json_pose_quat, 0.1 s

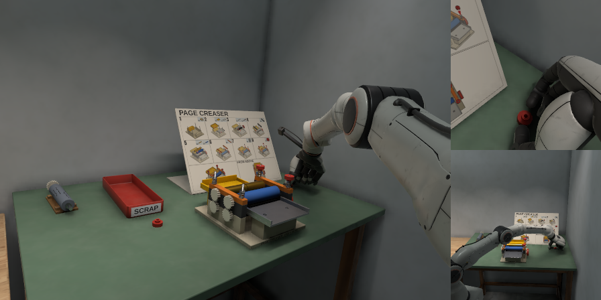R 857 -454 1, 30 18 -94, 50 -86 0, 20, tips 24 38 154, 24 96 156, 9 62 105, -14 57 94, -30 56 84. Base. Camera 56 250 335, 87 -45 -20, -44 -89 8
{"arm": {"position": [0.857, -0.454, 0.001], "rotation": [0.047, -0.950, -0.256, -0.170], "gripper": 0.020, "thumb": [0.024, 0.038, 0.154], "index": [0.024, 0.096, 0.156], "middle": [0.009, 0.062, 0.105], "ring": [-0.014, 0.057, 0.094], "little": [-0.030, 0.056, 0.084]}, "base": [0.000, 0.000, 0.000]}

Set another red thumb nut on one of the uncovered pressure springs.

{"arm": {"position": [0.857, -0.454, -0.001], "ring": [-0.015, 0.057, 0.094], "little": [-0.030, 0.055, 0.084]}}
